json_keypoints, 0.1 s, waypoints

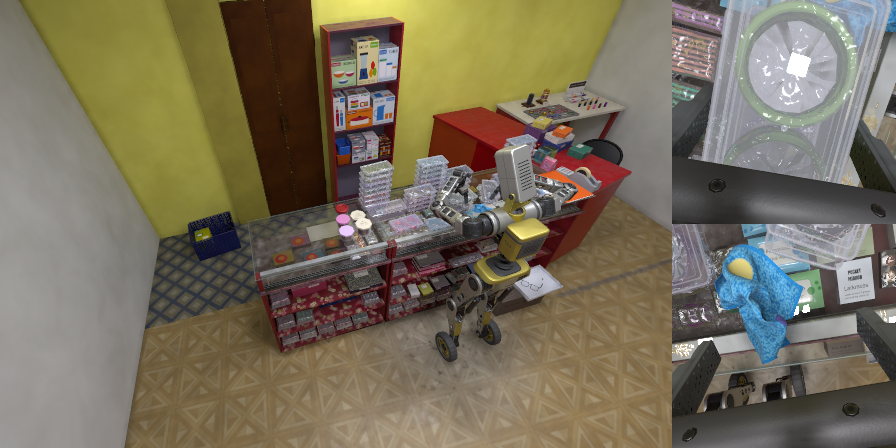R 379 -266 1053, 34 1 -94, 0 -100 -1, 110. L 502 -80 1008, 1 -34 -94, -100 -2 0, 99. Base. Camera -851 1189 2359, 71 -21 -68, -32 -95 -5
{"right": {"points": [337.8, -266.3, 1165.6, 378.8, -200.7, 1053.1, 378.6, -330.6, 1052.4]}, "left": {"points": [500.6, -38.8, 1120.5, 442.2, -80.7, 1007.3, 561.5, -78.6, 1007.9]}, "base": [0.0, 0.0, 0.000]}

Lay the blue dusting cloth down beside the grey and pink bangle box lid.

{"right": {"points": [338.4, -266.0, 1164.7, 379.4, -201.2, 1051.8, 379.4, -331.2, 1052.1]}, "left": {"points": [500.5, -38.1, 1114.2, 445.1, -80.3, 1001.3, 558.3, -78.2, 1001.8]}, "base": [-0.4, 0.0, 0.000]}
